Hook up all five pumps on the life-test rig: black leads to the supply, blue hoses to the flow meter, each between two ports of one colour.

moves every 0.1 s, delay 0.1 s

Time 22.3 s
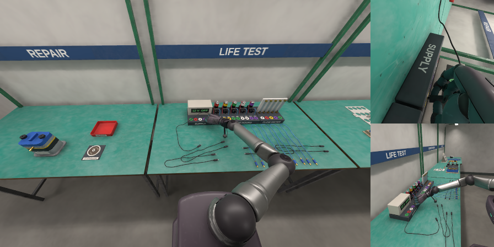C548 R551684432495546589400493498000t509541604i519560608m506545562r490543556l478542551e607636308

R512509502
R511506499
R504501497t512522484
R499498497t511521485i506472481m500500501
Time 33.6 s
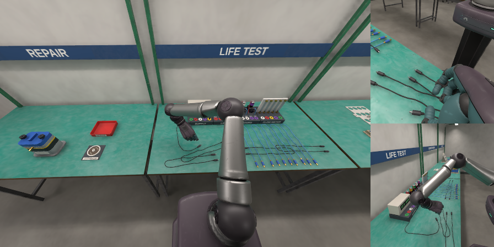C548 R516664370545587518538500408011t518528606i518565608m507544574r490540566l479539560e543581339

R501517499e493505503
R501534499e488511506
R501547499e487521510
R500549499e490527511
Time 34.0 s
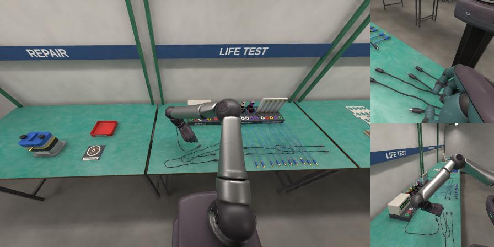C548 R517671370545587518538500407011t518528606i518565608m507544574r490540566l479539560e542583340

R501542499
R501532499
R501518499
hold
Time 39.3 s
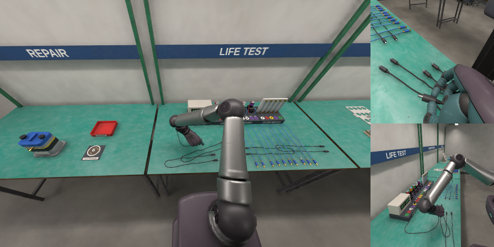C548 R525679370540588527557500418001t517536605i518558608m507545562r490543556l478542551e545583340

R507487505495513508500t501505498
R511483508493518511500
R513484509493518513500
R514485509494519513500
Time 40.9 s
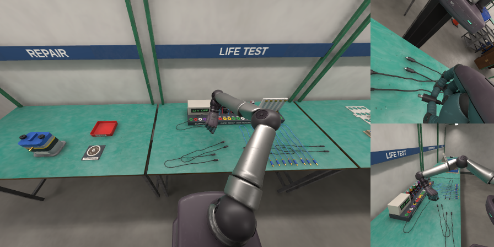C548 R545666383488599500477498403001t518536606i518558608m507545562r490543556l478542551e577589331

R524498514504519514500
R525499514505519513500
R525499514506519513500
R524500515507518512500
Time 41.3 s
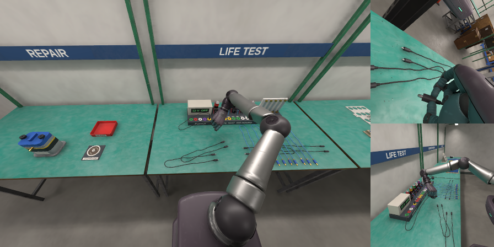C548 R553666388473596510456497410001t518536606i518558608m507545562r490543556l478542551e586593326

R524501516507518512500
R523502517508519512500
R523502517508519512500
R522503517509519511500
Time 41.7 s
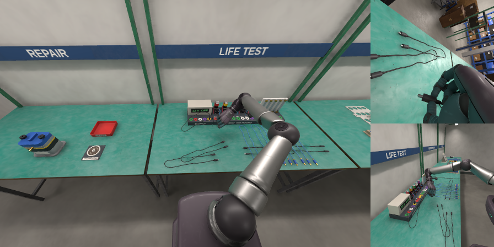C548 R561666395464590525437496422001t518536606i518558608m507545562r490543556l478542551e594598321

R522504517510519510500
R521504518511519510500
R520505518511519509500t501506497
R519505519511519509500i501495497
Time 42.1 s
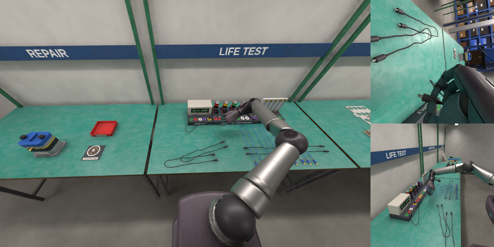C548 R569667402461581544421496438001t518536606i518558608m507545562r490543556l478542551e601603315

R518505520512519508500i501494497
R516505521513519507500i501495497
R515506521513519506500i501494497
R514507522513519506500t501508496i501493496
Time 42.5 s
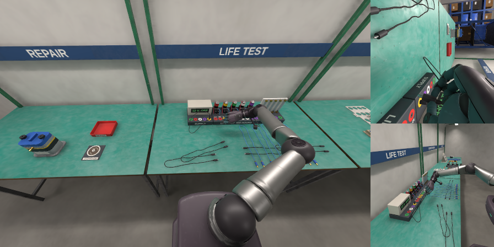C548 R575669410466570563410495457001t518536606i518558607m507545562r490543556l478542551e607608309

R512507522513518505500t501509496i502492496
R511507523514519505500t501511495i502490495
R508507524514519504500t501512494i502489494
R507508524514519503500t502513493i502488493
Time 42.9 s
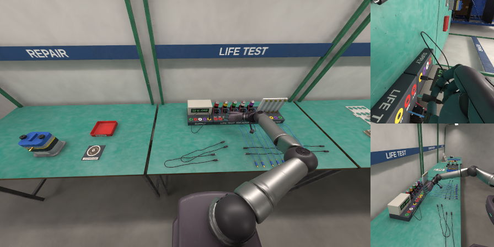C548 R580671419479556580403494478000t517536606i519558608m507545562r490543556l478542551e611615303

R505508525514518502500
R503508526511513501500t502513493i502487493
R501507525507508500500t502514492
R500505518503504500500t503512493i498489494
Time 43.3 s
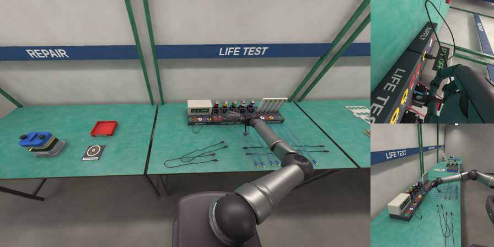C548 R583674429494544590400494496000t516536606i523557607m507545562r490543556l478542551e612625301

Rt503508496i496494497
Rt503506497i496495498
hold
Ri500495497
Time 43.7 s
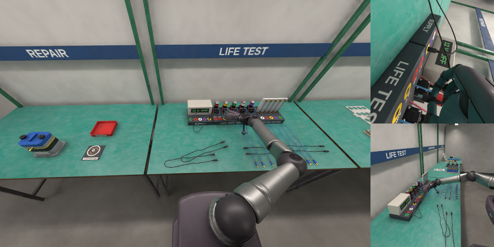C548 R583675433496542591400494498000t517536606i519558608m507545562r490543556l478542551e610627304

hold
hold
R498499499
hold
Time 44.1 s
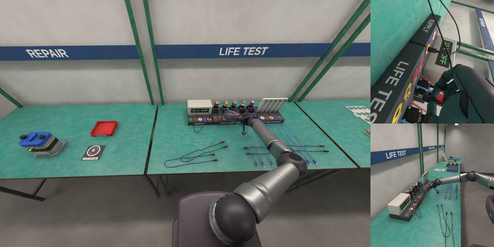C548 R583675433496542591400494498001t517536606i518558608m507545562r490543556l478542551e610627303

hold
hold
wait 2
R499504499
R499510499499500500500
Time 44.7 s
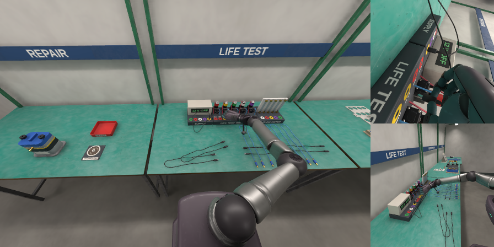C548 R583675433496542591400494498001t517536606i518558608m507545562r490543556l478542551e610627304

R499512499
R499510499
R500506499
R499504499
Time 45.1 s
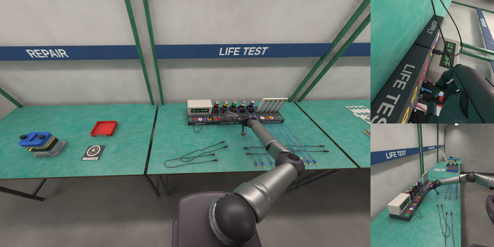C548 R583679433496543590400494498001t517536606i518558608m507545562r490543556l478542551e610629304

R499503499
R499502499
R500502499
R500502499
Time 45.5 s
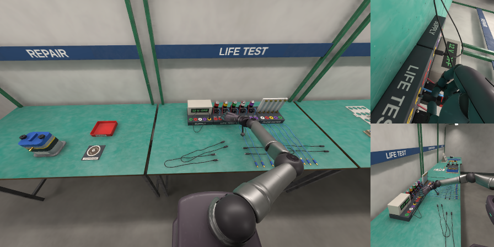C548 R583680433496543590400494498001t517536606i518558608m507545562r490543556l478542551e610630304

R499502499t502508496i501493497
R498502500t502509495i501492496
Rt503511494i502490495
R499502499t503512494i502489495
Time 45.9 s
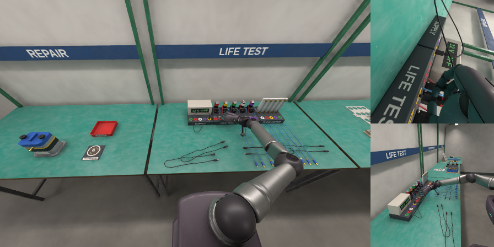C548 R583680433496543590400494498000t517536605i518558608m507545562r490543556l478542551e609631305

R499502499t503513493i502488494
Rt503514493
R499502499
hold
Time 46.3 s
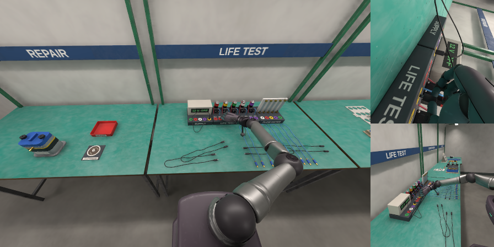C548 R583680433496543590400494498000t517536605i518558608m507545562r490543556l478542551e609631305

hold
R500504499t504520487i504481488m500500501l501500501
R501507499t506526481i506476482
R501508499
